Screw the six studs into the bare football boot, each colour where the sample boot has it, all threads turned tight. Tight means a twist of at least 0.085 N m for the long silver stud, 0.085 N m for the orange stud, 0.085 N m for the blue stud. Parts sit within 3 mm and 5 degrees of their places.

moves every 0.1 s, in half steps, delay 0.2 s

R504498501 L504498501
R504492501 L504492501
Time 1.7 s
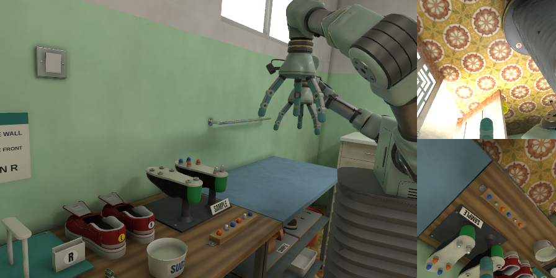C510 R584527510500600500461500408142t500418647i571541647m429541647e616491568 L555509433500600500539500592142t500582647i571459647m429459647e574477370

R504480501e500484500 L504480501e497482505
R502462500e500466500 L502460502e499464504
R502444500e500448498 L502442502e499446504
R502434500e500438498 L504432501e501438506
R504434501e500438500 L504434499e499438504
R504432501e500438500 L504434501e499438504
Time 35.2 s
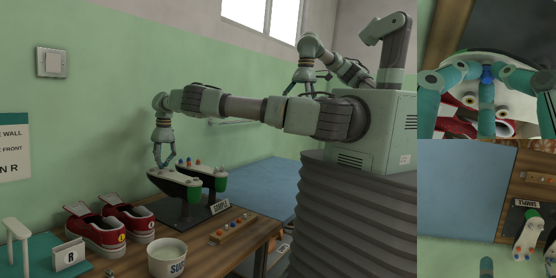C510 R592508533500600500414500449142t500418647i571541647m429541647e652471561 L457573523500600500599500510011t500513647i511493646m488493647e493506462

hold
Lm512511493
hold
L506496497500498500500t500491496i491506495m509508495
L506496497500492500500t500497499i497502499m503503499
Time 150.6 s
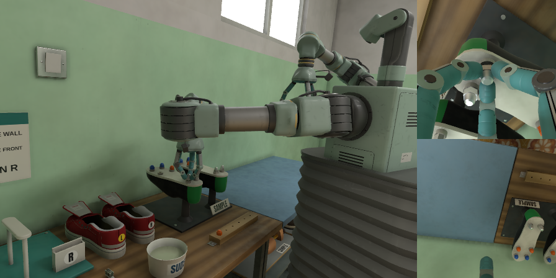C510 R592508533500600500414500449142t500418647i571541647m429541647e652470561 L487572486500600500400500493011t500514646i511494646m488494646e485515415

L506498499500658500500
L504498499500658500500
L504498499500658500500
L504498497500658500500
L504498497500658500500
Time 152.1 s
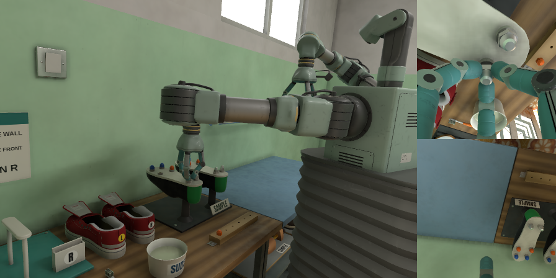C510 R592508533500600500414500449142t500418647i571541647m429541647e653470561 L487572486499600500600501505011t500514646i512493646m488493646e485507415

L504498499500612500500
L504498499500566500500
hold
hold
hold
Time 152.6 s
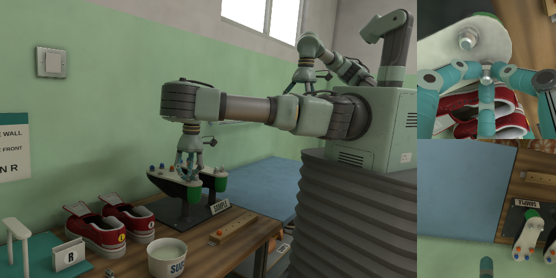C510 R592508533500600500414500449142t500418647i571541647m429541647e653470561 L487572486500600501580501440011t500514646i512493646m488493646e485505415

hold
L504494499500492500500t500494497i493505496m508505496
L504490499500478500500t500498499i498502499m503502499
L504490499500438500500t500501500i501500500m499500500
L504492499500394500500t500502500i502499500m498499500
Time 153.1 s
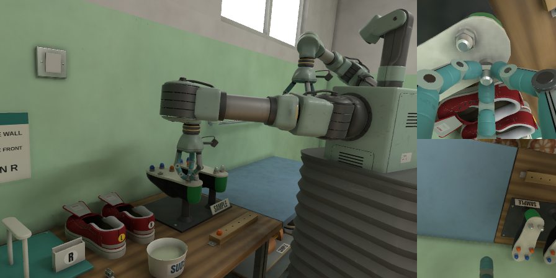C510 R592508533500600500414500449142t500418647i571541647m429541647e653470561 L487572486500600500580500441012t500514646i512493646m488493646e485505415

L504494499500362500500t500503500i503498500m497499500
L504496497500346500500t500504500i503497500m497499499
Re498502498 L502496498500340500500i503498500m497499499e499508504
L502496498500336500500
L502496500500336500500t500502500m498499500
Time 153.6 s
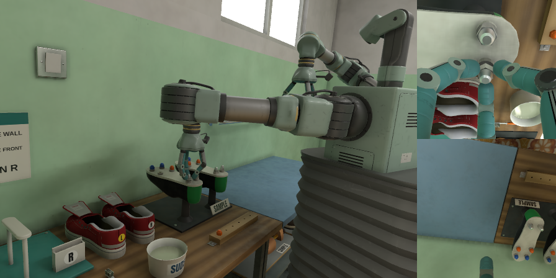C510 R592508533500600500414500449142t500418647i571541647m429541647e653470561 L487571486500600500599500511020t500518646i516491646m485491646e485507415

L504496499500336500500
L504498499500336500500i501499500
L504498499500336500500
L504496499498336500500
L504496499498336500500
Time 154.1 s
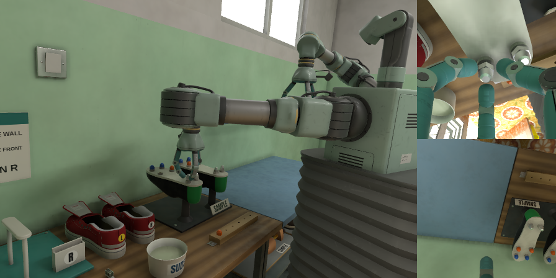C510 R592508533500600500414500449142t500418647i571541647m429541647e653470561 L487571486500600500536500593024t500520646i517490646m483490646e485510415

L502496500498336500500
L502498500500336502500
L502498500500336502500
L504498499500336502500e500514502
L504496499500334500500
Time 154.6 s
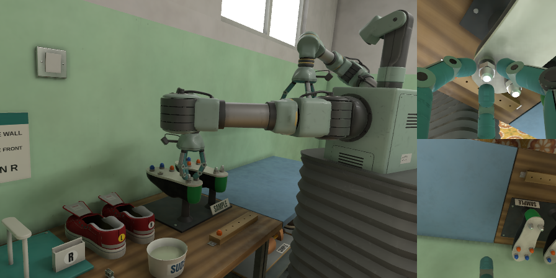C510 R592508533500600500414500449142t500418647i571541647m429541647e653470561 L487571486500600500426500567025t500520646i518490646m483490646e485513415

L504496499500336500500
L502496500500336500500
L502498500500336500500
L502498500500336500500
L502498500500336500500
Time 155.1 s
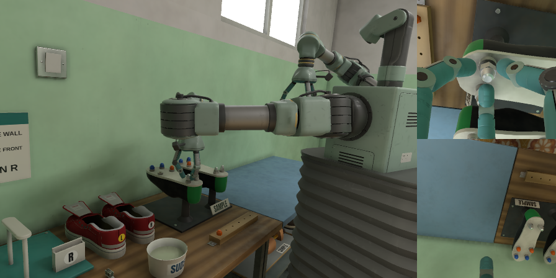C510 R592508533500600500414500449142t500418647i571541647m429541647e652470561 L487571486500600500406500465025t500520646i518490646m483490646e485516415

L502496500500336500500
L502496500500340500500e501516504
L502500500500368500500
L504504497500404500500
L504504499500442500500
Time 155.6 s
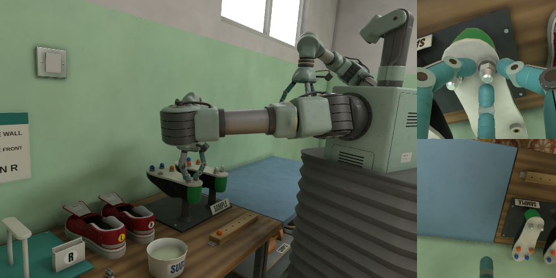C510 R592508533500600500414500449142t500418647i571541647m429541647e653470561 L487572486500600500485500401025t500520646i518490646m483490646e486519415

hold
hold
hold
L502496500
hold
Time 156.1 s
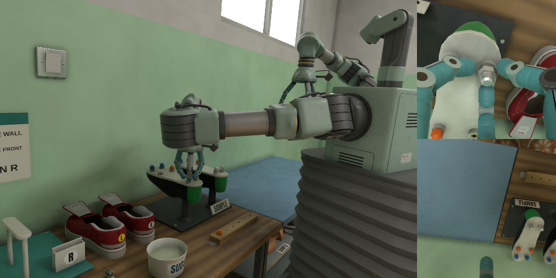C510 R592508533500600500414500449142t500418647i571541647m429541647e653470561 L487572486500600500510500400025t500520646i518490646m483490646e486520415

L502496500500502500500t500496500i497502500m503502500
L502496500500506500500t500495500
L502496500500514500500m503502500
L504496499500528500500t500495500i496502500m504502500
L504496499500546500500t500501500
L504496497500582500500t500501500i496502501m504502501
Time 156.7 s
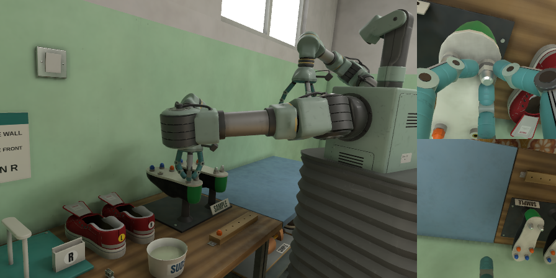C510 R592508533500600500414500449142t500418647i571541647m429541647e653470561 L487572486501600500504500400017t500516647i515492646m486492646e486520415

L504498499500616500500i496502500m499500500
L504498499500642500500i496503500m499500500
L504498497500654500500t500496499i497503498m505502498
L504496497500660500500t500492497i493505495m511505495
L504498497500662500500t500489495i489507492m515508492
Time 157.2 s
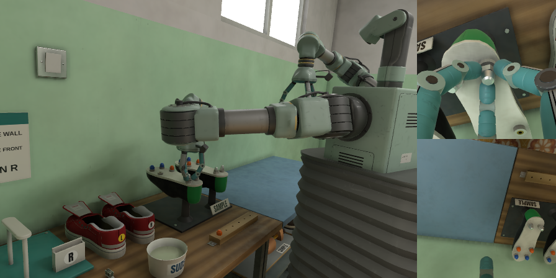C510 R592508533500600500414500449142t500418647i571541647m429541647e653470561 L487572486501600500428500430014t500517647i511493647m486493647e486518415

L504498497500662500500
L504496497502662500500
L504496497502662500500m512507493
L504496497502662500500
L504494497500664500500t500494497i493504496m508505496
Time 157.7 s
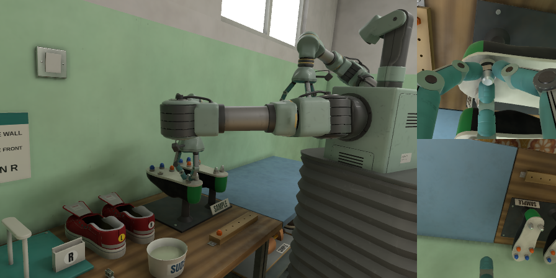C510 R592508533500600500414500449142t500418647i571541647m429541647e653470561 L487573486500600500405501530012t500515646i511493646m488493646e485515415

L504494497500664500500t500492497i492505496m509506495
L502494500500664500500t500491496i490505495m511507494e497478507
L504496499500662500500t500490495i489506494m512507493
L504496499500662500500
L504494499502662500500
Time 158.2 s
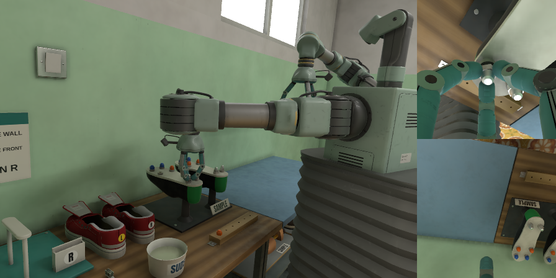C510 R592508533500600500414500449142t500418647i571541647m429541647e653470561 L487573485500600499472501596012t500516646i511493646m488493646e485511415

L504494499500662500500m511508494
L504494499500662500500
L504494499500662500500
L504494499500656500500
L504494499500616500500
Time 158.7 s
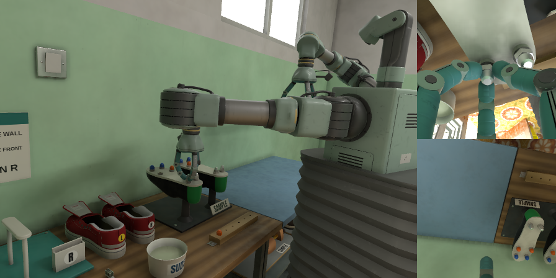C510 R592508533500600500414500449142t500418647i571541647m429541647e653470561 L487573485500600500571501570012t500515646i511493646m488493647e485508415

hold
hold
hold
hold
hold
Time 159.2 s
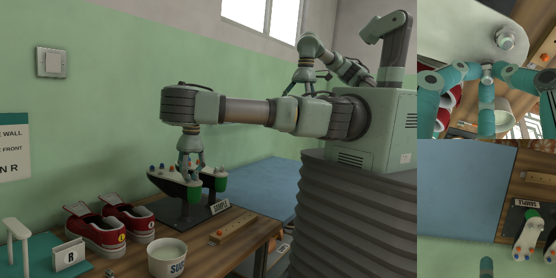C510 R592508533500600500414500449142t500418647i571541647m429541647e653470561 L487573486499600500596501526012t500515646i511493646m488493647e485507415

L506490497500492500500t500493497i491505495m508507495
L506488497500478500500t500498499i497502498m503502498
L506488497500438500500t500501500i501500500m499500500
L506488499500396500500t500502500i501499500m498499500
L504492499500362500500t500504500i502499500m497498500
L502496500500348500500t500504500i503498499m496497500e501506504
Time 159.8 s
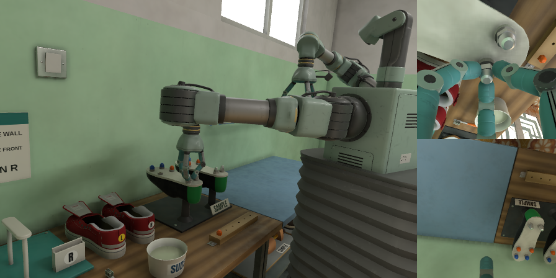C510 R592508533500600500414500449142t500418647i571541647m429541647e653470561 L487572485500600500591500542014t500516646i513492647m488493647e485508415

L502498500500342500500t500502500m497498500
L502498500500340500500
L504496499500338500500i502499500m498499500
L504496497500338502500t500501500m498499500
L504496499500340502500
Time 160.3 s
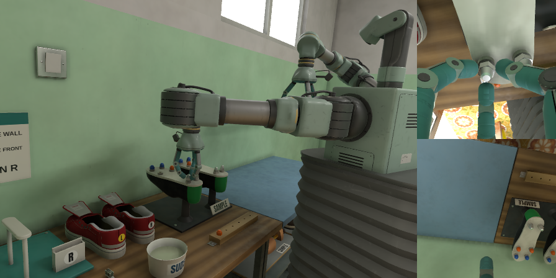C510 R592508533500600500414500449142t500418647i571541647m429541647e653470561 L487571486500600500513500599022t500519646i516490646m484490647e485510415

L504498499500340502500
L504498499500340500500
L502498500500338500500
L502496500500338500500
L502496500500338500500i501500501
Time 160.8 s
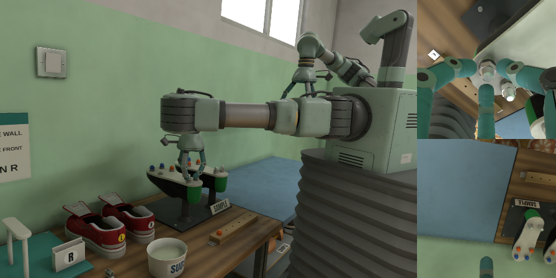C510 R592508533500600500414500449142t500418647i571541647m429541647e653470561 L487571485500600500419500559024t500520646i517490646m482489647e485513415

L502496500500340500500
L504498499500340500500
L502498500500340500500
L502498500500338500500
L502496500500338500500e501516504
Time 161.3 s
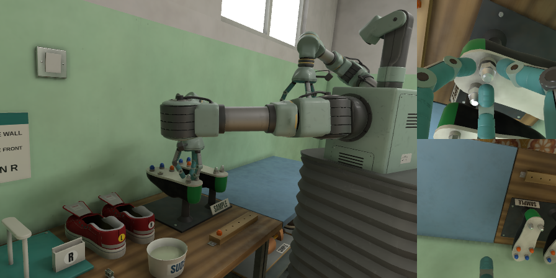C510 R592508533500600500414500449142t500418647i571541647m429541647e653470561 L487571486500600500410500457025t500520646i518490647m482489647e486517415

L502496500500344500500
L504500499500372500500
L504504499500406500500
L504504499500444500500
hold
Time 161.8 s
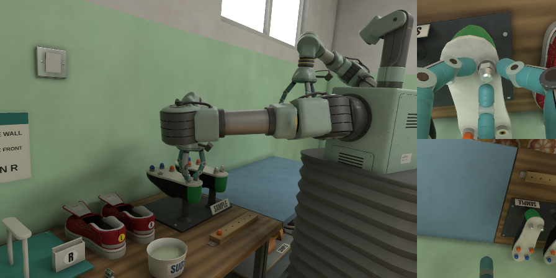C510 R592508533500600500414500449142t500418647i571541647m429541647e653470561 L487571486500600500488500401025t500520646i518490647m482489647e486520415

L502498500500488500500
hold
hold
hold
L504498499500506500500t500497501i495503500m504502500
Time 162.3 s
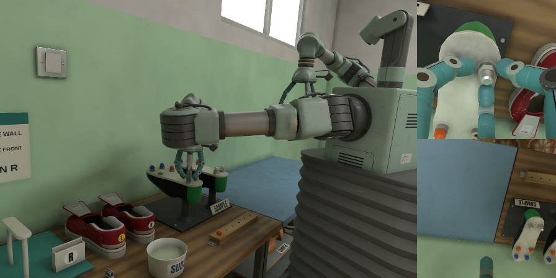C510 R592508533500600500414500449142t500418647i571541647m429541647e653470561 L487572486500600500506500400025t500520646i518490647m482489647e486520415

L504498499500514500500t500496501m504503500
L504498499500528500500t500496500i495503499m504503500
L502498500500546500500t500494500i494503500m505503500
L502498498500582500500t500494500i495503500m505503500
L504496497500614500500t500499500i495503500m501500500
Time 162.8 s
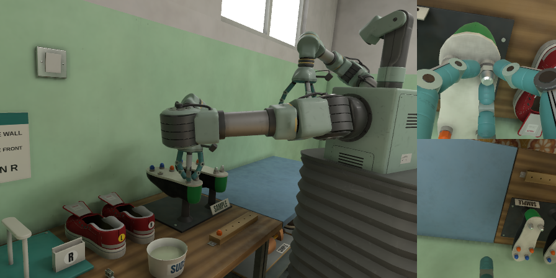C510 R592508533500600500414500449142t500418647i571541647m429541647e653470561 L487572486501600500490500401014t500515647i512493647m486492647e486520415

L504498499500640500500t500497498i496503497m505502497
L504498499500652500500t500493496i492506494m510505494
L504498499500656500500t500489494i488508491m515507491
L504496499502658500500m514507493
L504496497502660500500i489507493m513506493
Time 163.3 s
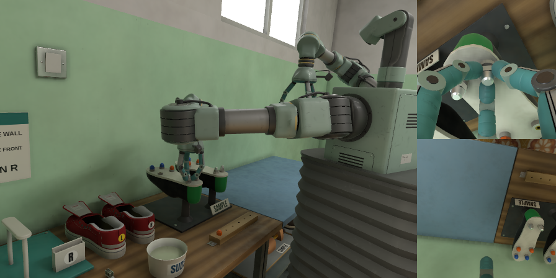C510 R592508533500600500414500449142t500418647i571541647m429541647e653470561 L487573486501600500420500440012t500515647i511494646m487493646e486517415

L504494497502660500500
L504494497500660500500
L504494499500658500500e498480502
L504494499500660500500
L504494499500660500500
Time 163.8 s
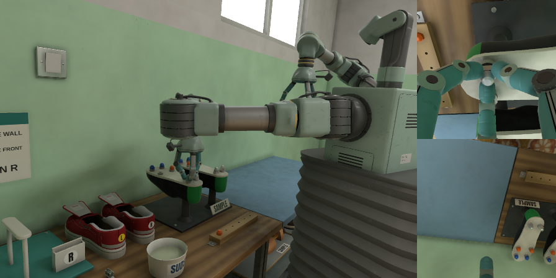C510 R592508533500600500414500449142t500418647i571541647m429541647e653470561 L487573485501600500409501541011t500515646i511494646m488494646e485514415

L506494497502660500500
L506494497502658500500
L504494497502658500500
L504494497500660500500
L504494497500660500500
